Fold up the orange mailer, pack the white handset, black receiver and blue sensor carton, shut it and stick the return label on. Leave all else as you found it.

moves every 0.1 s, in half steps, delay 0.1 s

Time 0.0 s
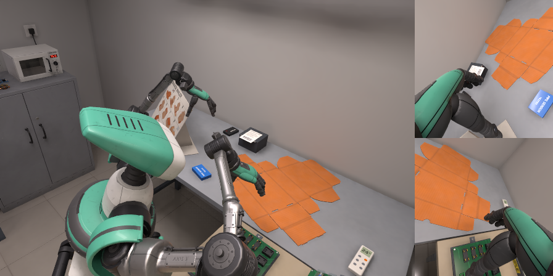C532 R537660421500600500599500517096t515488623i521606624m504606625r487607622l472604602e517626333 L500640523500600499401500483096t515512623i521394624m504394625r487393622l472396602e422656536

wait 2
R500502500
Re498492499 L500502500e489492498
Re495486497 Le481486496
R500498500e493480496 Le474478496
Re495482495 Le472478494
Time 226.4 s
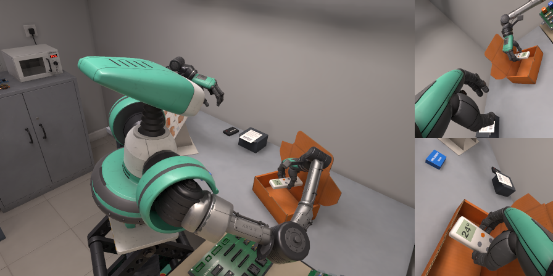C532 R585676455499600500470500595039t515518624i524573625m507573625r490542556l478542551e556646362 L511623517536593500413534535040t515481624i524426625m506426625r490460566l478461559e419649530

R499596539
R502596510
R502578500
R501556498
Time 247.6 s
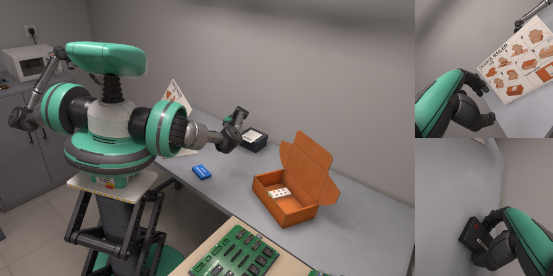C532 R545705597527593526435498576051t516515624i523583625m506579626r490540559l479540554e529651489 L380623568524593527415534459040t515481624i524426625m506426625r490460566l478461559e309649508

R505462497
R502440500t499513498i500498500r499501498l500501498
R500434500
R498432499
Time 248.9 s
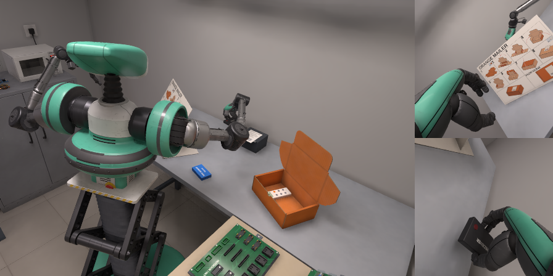C532 R543685594528593524435500576050t515515624i523580625m507579626r490543556l478541551e534645485 L380623568524593527415534459040t515481624i524426625m506426625r490460566l478461559e309649508

R442464409e544482408
R452480398
R457494395
R460500392
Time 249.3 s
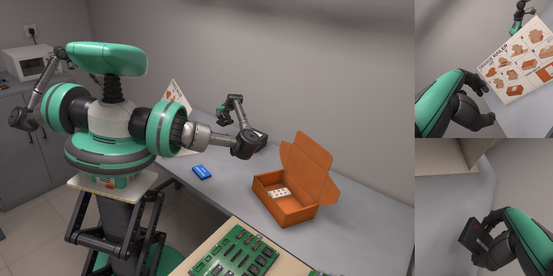C532 R532679575529592525435500576050t515515624i523580625m507579626r490543556l478541551e543642467 L380623568524593527415534459040t515481624i524426625m506426625r490460566l478461559e309649508

R461500394
R463500404
R468500417
R477500438
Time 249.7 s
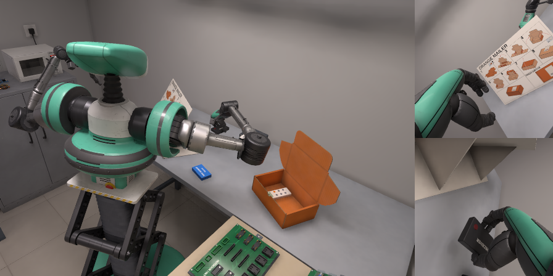C532 R524679556529593525435500576050t515515624i523580625m507579626r490543556l478541551e548633448 L380623568524593527415534459040t515481624i524426625m506426625r490460566l478461559e309649508

R483500455
R490500476500500500500
hold
hold
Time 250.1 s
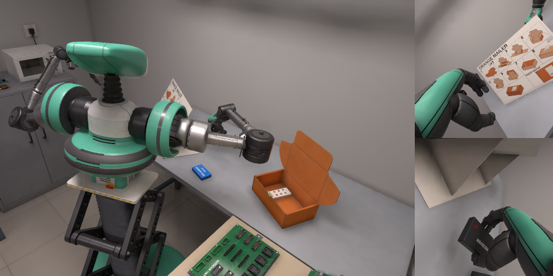C532 R521679548529593525435500576050t515515624i523580625m507579626r490543556l478541551e548625439 L380623568524593527415534459040t515481624i524426625m506426625r490460566l478461559e309649508

hold
R502494500 L500494498
R502478500e498486499 L500478498e508490506
R502458500e497474497 L500460498502500500500e512476507
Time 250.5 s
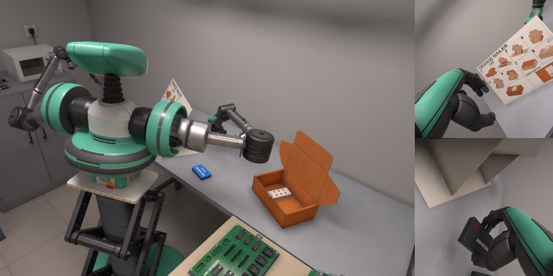C532 R521678548528593524435500576050t515515624i523580625m507579626r490543556l478541551e548625439 L380623568524593527415534459040t515481624i524426625m506426625r490460566l478461559e309649508

R500442500e495468497 L500444498e512460507
R497446497e495470497 L500446498e508454506
R500452498e495472497 L500450498e507454504
R500460502e496474499 L500460502e506460501
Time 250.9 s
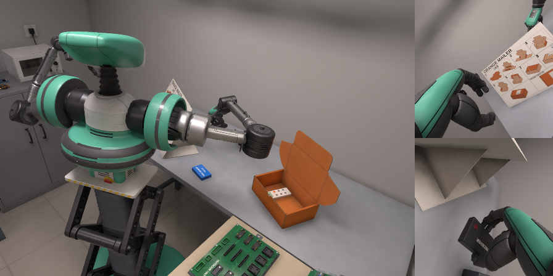C532 R521667547529593525435500576050t515515624i523580625m507579626r490543556l478541551e548619439 L380612568524593528415534459040t515481624i524426625m506426625r490460566l478461559e311642510

R500474502e494480499 L501472504498500500500e510472498
Re496492501 L501488504e510486498
hold
hold
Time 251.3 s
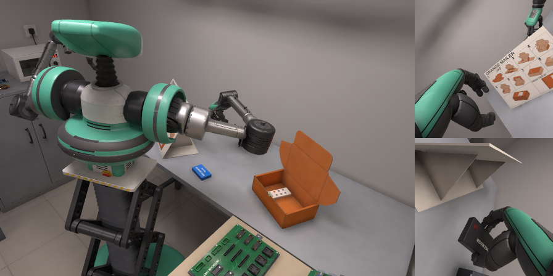C532 R521663548529593524435500576050t515515624i523580625m507579626r490543556l478541551e547615438 L380607568524593527415534459040t515481624i524426625m506426625r490460566l478461559e312636510

hold
hold
hold
B499499496
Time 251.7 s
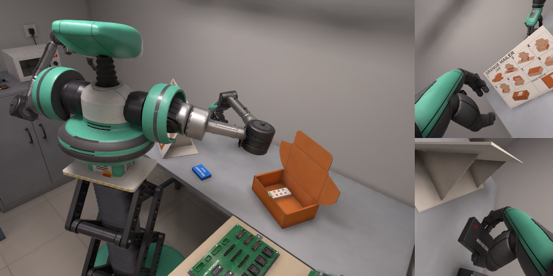C532 R521663548529593524435500576050t515515624i523580625m507579626r490543556l478541551e547615438 L380608568524593527415534459040t515481624i524426625m506426625r490460566l478461559e312636510

B498495486
B495491472
B493486458
B490482445
